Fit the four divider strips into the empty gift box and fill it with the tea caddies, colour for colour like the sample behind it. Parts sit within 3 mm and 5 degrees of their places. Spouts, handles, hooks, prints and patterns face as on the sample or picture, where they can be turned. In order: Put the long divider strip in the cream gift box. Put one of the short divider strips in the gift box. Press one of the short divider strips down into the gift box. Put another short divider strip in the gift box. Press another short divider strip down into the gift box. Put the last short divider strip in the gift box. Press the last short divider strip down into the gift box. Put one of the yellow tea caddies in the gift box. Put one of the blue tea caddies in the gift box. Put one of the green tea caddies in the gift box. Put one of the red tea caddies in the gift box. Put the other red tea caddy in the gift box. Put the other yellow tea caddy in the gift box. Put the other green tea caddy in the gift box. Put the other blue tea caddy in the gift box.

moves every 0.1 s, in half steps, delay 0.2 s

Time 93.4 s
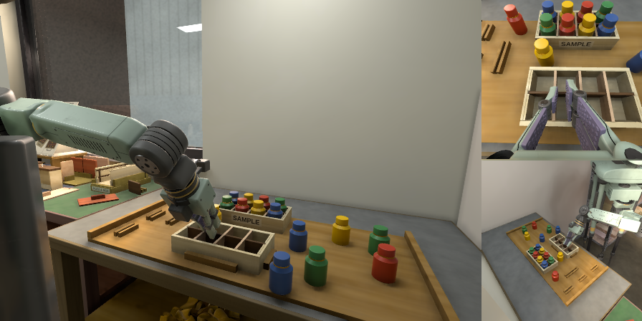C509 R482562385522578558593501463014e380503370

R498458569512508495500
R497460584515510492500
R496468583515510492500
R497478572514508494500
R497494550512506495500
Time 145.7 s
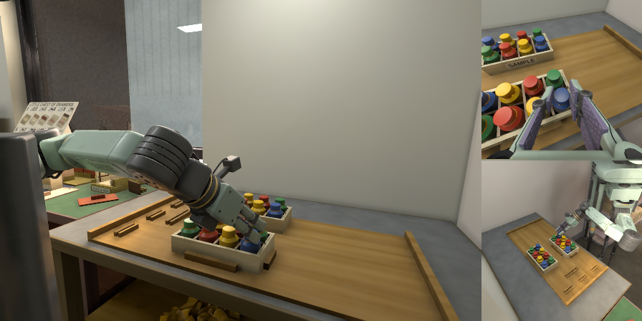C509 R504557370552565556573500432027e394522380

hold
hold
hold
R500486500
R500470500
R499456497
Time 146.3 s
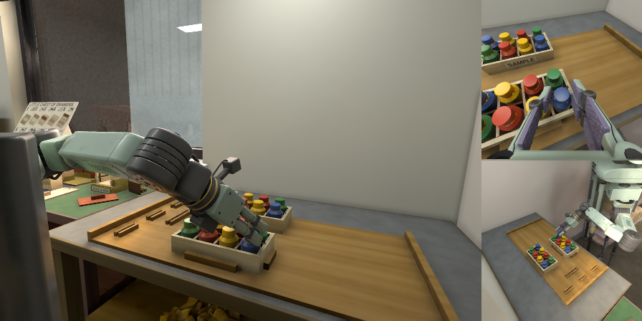C509 R504557370552565556573500432035e394523380

R497442496500500500535
R491428491
R484422483
R480428478
R479436476
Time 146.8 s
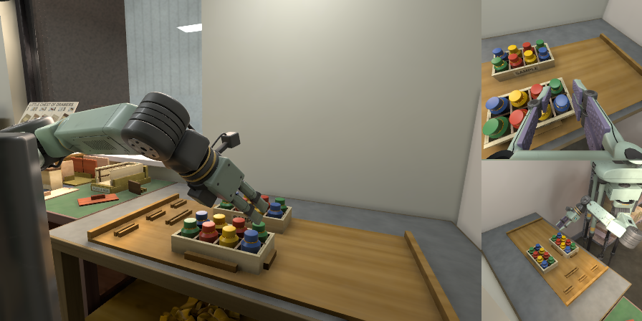C509 R503543369552565556573500432041e394516379

R482456482
R488472487
R496486495
hold
hold
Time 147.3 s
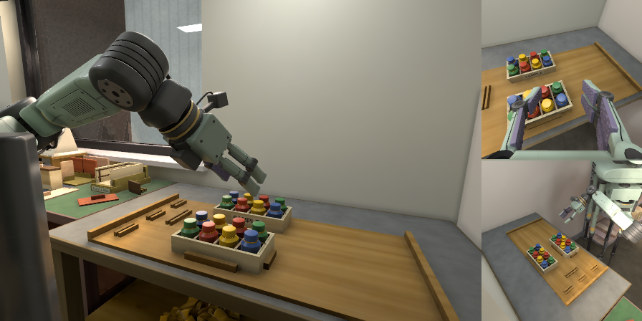C509 R499529364552565556573500432071e392509377

hold
hold
hold
hold
hold
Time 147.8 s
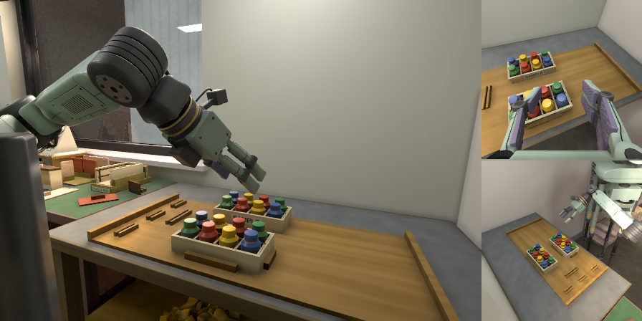C509 R499528364552565556573500432070e393508377

hold
hold
hold
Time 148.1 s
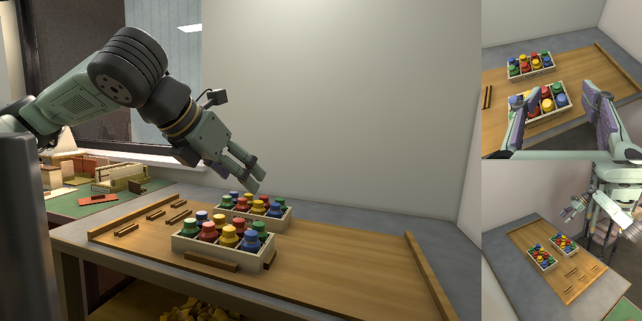C509 R499528364552565556573500432070e393508377

hold
hold
hold
hold
hold
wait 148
done
